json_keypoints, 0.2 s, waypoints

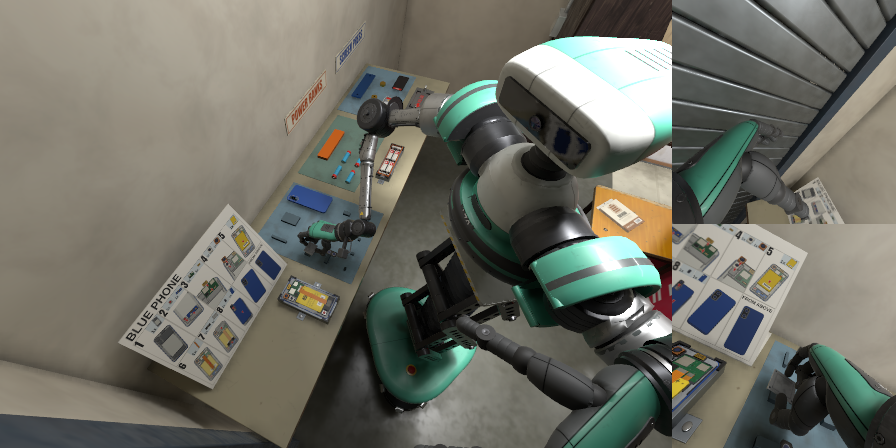R 441 -198 50, 39 2 -92, 76 -57 32, 15, tips 17 26 106, 18 68 108, 6 45 64, -11 42 57, -22 41 52. L 333 321 686, 73 -55 -40, -61 -79 -3, 96, tips 15 12 123, 21 -106 124, 4 -106 125, -13 -107 122, -28 -104 102. Base. Camera 431 342 1000, -8 -55 -83, -98 17 -2
{"right": {"points": [393.8, -199.7, 160.4, 427.8, -187.7, 44.6, 454.6, -207.7, 55.7], "thumb": [17.2, 25.8, 106.0], "index": [17.7, 67.6, 107.7], "middle": [6.0, 44.6, 63.8], "ring": [-10.5, 41.8, 57.2], "little": [-21.9, 41.4, 52.0]}, "left": {"points": [245.0, 387.0, 734.6, 297.0, 275.1, 684.3, 368.3, 366.5, 688.3], "thumb": [15.1, 12.0, 123.1], "index": [21.1, -105.6, 124.2], "middle": [4.0, -106.2, 125.3], "ring": [-12.5, -106.9, 121.5], "little": [-28.1, -104.4, 102.2]}, "base": [0.0, 0.0, 0.000]}

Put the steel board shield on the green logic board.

{"right": {"points": [454.0, -119.1, 165.6, 473.9, -105.5, 47.1, 498.7, -123.0, 53.3], "thumb": [17.1, 26.9, 105.0], "index": [18.2, 64.0, 106.1], "middle": [6.0, 44.7, 63.9], "ring": [-9.8, 41.3, 57.8], "little": [-21.2, 40.6, 52.5]}, "left": {"points": [245.4, 386.5, 735.0, 297.4, 274.6, 684.7, 368.7, 366.0, 688.7], "thumb": [15.0, 12.0, 123.1]}, "base": [-0.5, 0.1, 0.000]}
